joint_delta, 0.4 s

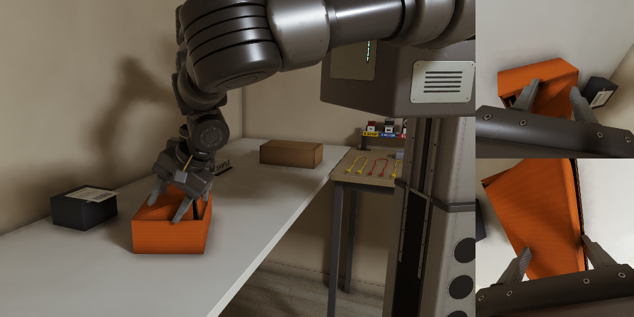R joints 94 5 -117 102 -66 -12 105, 490 -70 907, 17 -3 -98, -97 16 -18, 87. L joints 81 16 -105 105 -52 -36 52, 533 23 905, 42 -30 -86, 78 -36 51, 55. Torso joints 800. Base. Camera 493 782 1191, -14 -96 -23, -99 15 0

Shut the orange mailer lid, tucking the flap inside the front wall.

R481485491540489445555501 L495499496492505500491501 B500500500
